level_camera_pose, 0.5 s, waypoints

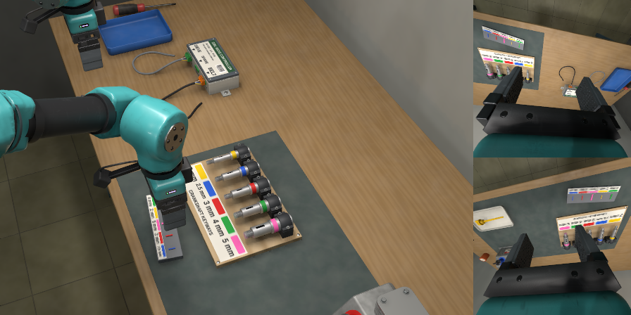R -130 850 708, 1 100 0, -37 0 93, 74. L -313 753 1043, 0 100 0, -38 0 93, 94. Camera 1091, -1 72 70, 100 1 0
R467713427501600500463500593074 L422688511500600500462500593094

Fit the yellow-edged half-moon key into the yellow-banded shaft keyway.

R464743463507600502471500596012
